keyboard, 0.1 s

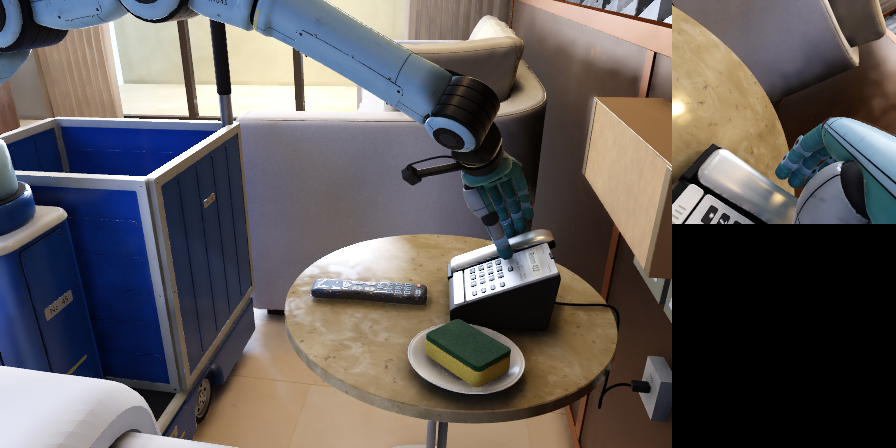R 257 386 812, 39 91 -14, 19 7 98, 55, tips 18 19 148, 25 92 150, 5 92 150, -15 92 145, -33 95 130. Camera 1013, -1 40 92, 100 2 0

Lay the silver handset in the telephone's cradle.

> a4 r9 w1 ring 0 1 0
